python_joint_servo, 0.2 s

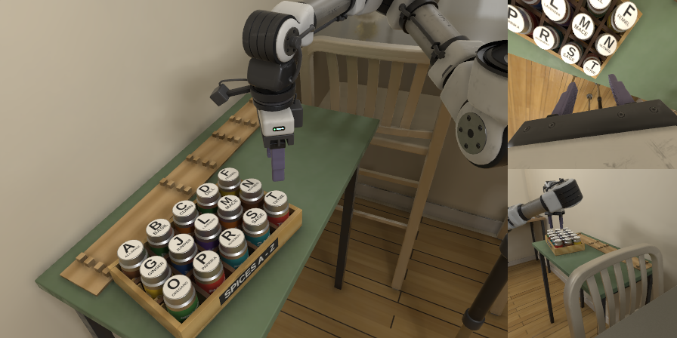R joints 50 108 -74 131 -67 90 47, 561 116 175, 1 -1 -100, 60 -80 1, 58. Torso joints 586. Base. Camera 297 578 585, 44 -65 -62, -86 -51 -7
arm.servo_j([0.869, 1.892, -1.299, 2.280, -1.164, 1.564, 0.815])
arm.gripper.move(0.058)
torso.move(0.586)
base.move(0.000, 0.000, 0.000)

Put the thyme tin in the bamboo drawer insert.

arm.servo_j([0.874, 1.929, -1.219, 2.230, -1.084, 1.619, 0.792])
